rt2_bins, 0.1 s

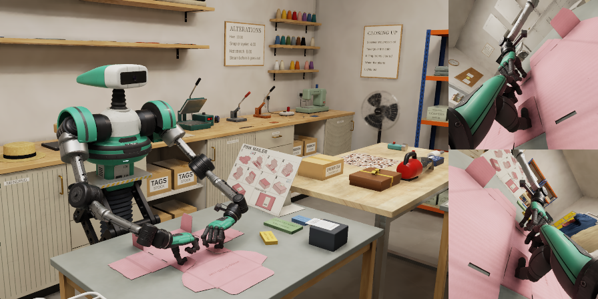R 562 -63 17, 18 41 -89, 0 91 42, 19, tips 15 24 105, 17 72 107, 7 43 74, -10 40 66, -21 39 59. L 563 38 16, 17 -41 -90, 1 91 -41, 19, tips 16 -24 105, 17 -72 108, 7 -44 74, -10 -40 66, -21 -39 60. Base. Camera 1655 -1031 726, -68 70 -21, 72 70 1

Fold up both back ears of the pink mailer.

0 128 126 136 124 128 128 199 128 128 128 128 128 128 128 128 128 128 128 128 128 128 128 128 129 136 131 128 128 196 128 128 128 128 128 128 128 128 128 128 128 128 128 128 128 128 128 128
